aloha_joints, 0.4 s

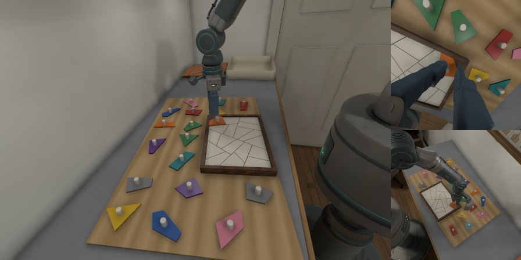R joints -10 38 107 -2 34 154, 554 89 77, 1 -2 -100, 62 -79 2, 20. Torso joints 174. Base. Camera 222 606 428, 52 -62 -59, -80 -59 -8
[-0.178, 0.670, 1.871, -0.041, 0.592, 2.690, 0.23, 0.174, 0.000, 0.000, 0.000]

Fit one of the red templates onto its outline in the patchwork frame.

[-0.118, 0.798, 1.593, -0.016, 0.745, 2.583, 0.26, 0.174, 0.000, 0.000, 0.000]
